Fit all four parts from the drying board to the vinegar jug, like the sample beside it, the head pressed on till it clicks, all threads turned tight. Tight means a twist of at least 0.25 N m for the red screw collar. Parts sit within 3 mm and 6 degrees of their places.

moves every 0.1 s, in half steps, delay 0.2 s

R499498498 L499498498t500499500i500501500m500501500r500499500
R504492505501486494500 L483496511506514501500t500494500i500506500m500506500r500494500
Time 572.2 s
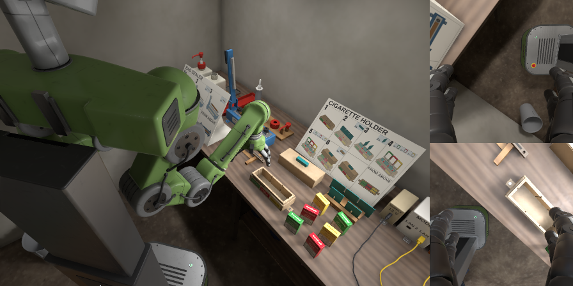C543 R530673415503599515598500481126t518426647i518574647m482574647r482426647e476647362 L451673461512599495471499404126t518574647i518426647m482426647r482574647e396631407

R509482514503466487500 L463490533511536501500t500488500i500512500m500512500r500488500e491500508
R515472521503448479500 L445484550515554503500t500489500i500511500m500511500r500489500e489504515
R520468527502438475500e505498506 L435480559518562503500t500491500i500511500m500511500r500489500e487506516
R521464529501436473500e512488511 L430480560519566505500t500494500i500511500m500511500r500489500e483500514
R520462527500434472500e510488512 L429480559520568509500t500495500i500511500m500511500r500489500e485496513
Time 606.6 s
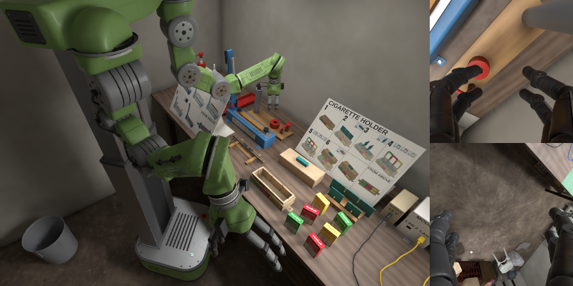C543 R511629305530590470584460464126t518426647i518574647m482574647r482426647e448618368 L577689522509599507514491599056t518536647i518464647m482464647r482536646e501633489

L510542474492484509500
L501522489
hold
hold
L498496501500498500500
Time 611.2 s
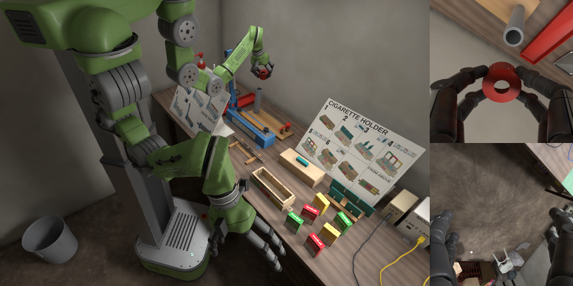C543 R511629305530591470584460464126t518426647i518574647m482574647r482426647e449618368 L561650559533589530410521537035t519526646i518475646m482476646r482526646e490633497

L437460578490454490500
L430464576488454492500
L426472574486454493500
L420480569483454496500
L413486561480452498500
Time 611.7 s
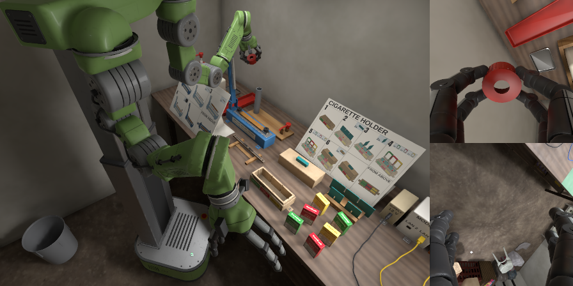C543 R511629305530591470584460464126t518426647i518574647m482574647r482426647e449618368 L544640580529589534406533494035t519526646i518475646m482476646r482526646e488627509

L406492549479450499500
L400500539476450502500
L397510526471450506500
L396518513468450508500
L399526506468452511500
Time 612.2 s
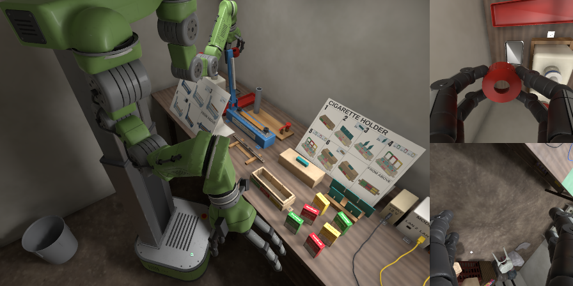C543 R511629305530590470584460464126t518426647i518574647m482574647r482426647e449618368 L520639594516595525420528447035t519526646i518475646m482476646r482526646e483620520

L407530504469456513500
L432530502475462510500
L457528499484472508500
L477518498491484505500
L493504498497496503500
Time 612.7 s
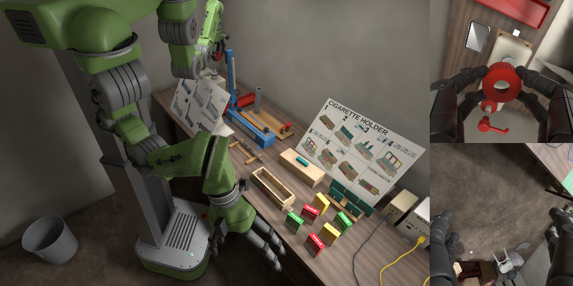C543 R511629305530590470584460464126t518426647i518574647m482574647r482426647e449618368 L497646595502600502447503415035t519526646i518475646m482476646r482526646e477614525

hold
hold
L497522497
L496546495e500530490
L497558497e496526485
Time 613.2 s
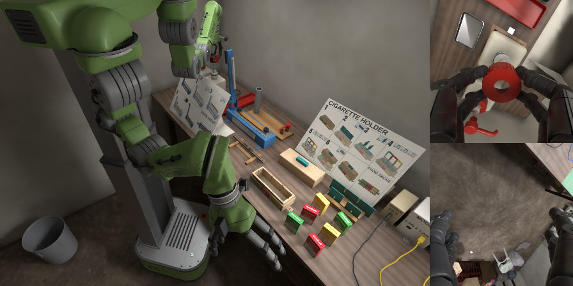C543 R511629305530590470584460464126t518426647i518574647m482574647r482426647e449618368 L495648595500600500450500413035t519526646i518475646m482476646r482526646e477615525

L500556497e496524485
L500550497
L497540497
L497522497i501516495m501516495r501484495
hold
